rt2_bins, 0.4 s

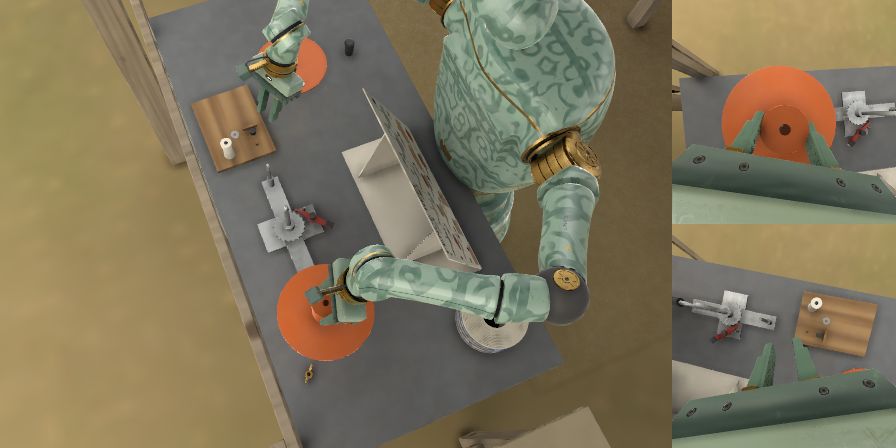R 561 -156 222, 33 14 -93, 42 -91 1, 25. L 602 296 216, 39 -11 -92, -29 -96 -1, 54. Base. Camera 693 517 1276, -15 -33 -93, -93 37 2

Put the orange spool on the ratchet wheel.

0 128 128 128 128 128 128 196 126 58 143 127 129 104 152 128 128 128
